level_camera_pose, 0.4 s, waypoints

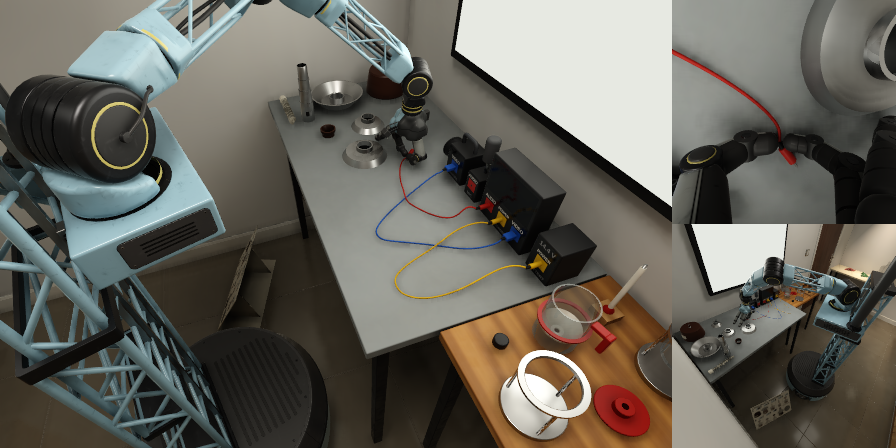R 181 758 1019, -1 100 10, -48 -9 87, 5, tips 0 -19 156, 30 121 160, 0 9 160, -30 124 157. Base. Camera 1562, -4 72 69, 100 6 0
R545690505499600510452491587005t500500500i500500500m500500500r500500500 B500500500

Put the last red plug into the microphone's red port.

R546688506500600509458492590000t500506498i500490508m500489494r500488510
